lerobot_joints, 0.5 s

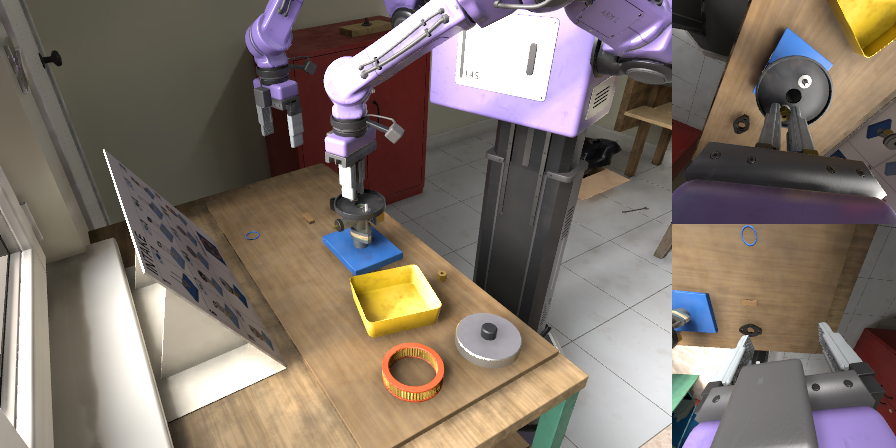R joints 161 10 -15 121 4 -45 0, 416 -354 192, 0 0 -100, 0 -100 0, 94. L joints 125 -16 49 81 124 65 146, 436 -116 146, 0 0 -100, 99 12 0, 14. Torso joints 761. Base. Camera 1010 465 606, -56 -62 -55, -71 70 -6
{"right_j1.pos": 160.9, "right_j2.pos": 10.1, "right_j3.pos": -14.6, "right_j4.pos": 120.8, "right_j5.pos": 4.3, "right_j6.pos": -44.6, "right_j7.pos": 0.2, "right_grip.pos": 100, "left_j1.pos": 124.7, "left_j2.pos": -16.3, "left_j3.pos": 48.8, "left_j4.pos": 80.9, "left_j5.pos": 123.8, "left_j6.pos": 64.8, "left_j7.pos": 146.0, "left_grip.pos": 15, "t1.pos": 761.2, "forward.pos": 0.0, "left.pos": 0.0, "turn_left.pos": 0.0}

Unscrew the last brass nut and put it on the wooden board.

{"right_j1.pos": 160.8, "right_j2.pos": 10.2, "right_j3.pos": -14.6, "right_j4.pos": 120.7, "right_j5.pos": 4.3, "right_j6.pos": -44.6, "right_j7.pos": 0.2, "right_grip.pos": 100, "left_j1.pos": 123.5, "left_j2.pos": -15.4, "left_j3.pos": 49.9, "left_j4.pos": 80.7, "left_j5.pos": 121.3, "left_j6.pos": 65.7, "left_j7.pos": 134.7, "left_grip.pos": 31, "t1.pos": 761.2, "forward.pos": 0.2, "left.pos": 0.0, "turn_left.pos": 0.0}
